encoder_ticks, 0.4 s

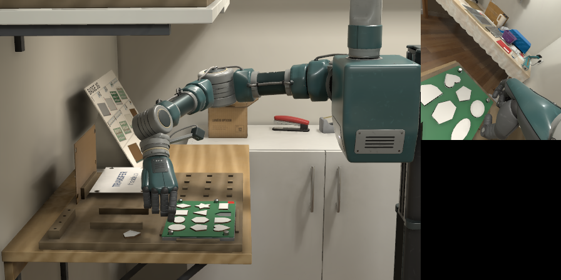R joints 85 19 -95 86 111 -56 -45, 488 124 54, -2 -1 -100, -23 97 -1, 24, tips 17 20 106, 16 74 108, 7 44 74, -10 40 66, -21 39 60. Torso joints 712. Base. Camera 332 1579 571, 4 -97 -23, -100 -4 -1
3010,2263,971,3027,3310,1416,1538,24,17,20,106,16,74,108,7,44,74,-10,40,66,-21,39,60,712,0,0,2048

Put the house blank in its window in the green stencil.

3114,2276,839,3120,3041,1608,2145,24,17,20,106,16,74,108,7,44,74,-10,40,66,-21,39,59,712,0,0,2048
